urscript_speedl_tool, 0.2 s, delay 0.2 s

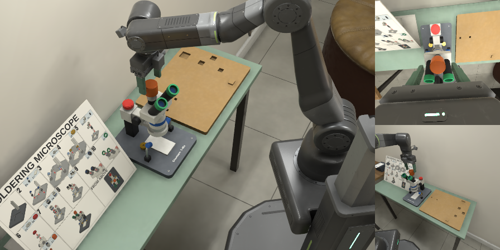R -116 938 946, 0 100 0, 49 0 87, 71. Base. Camera 1236, -1 77 64, 100 1 0

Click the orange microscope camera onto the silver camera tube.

speedl(in_tool([-0.001, 0.000, -0.069, 0.00, 0.00, 0.00]), a=5)
rq_move(70)
set_base([0.000, 0.000, 0.00])
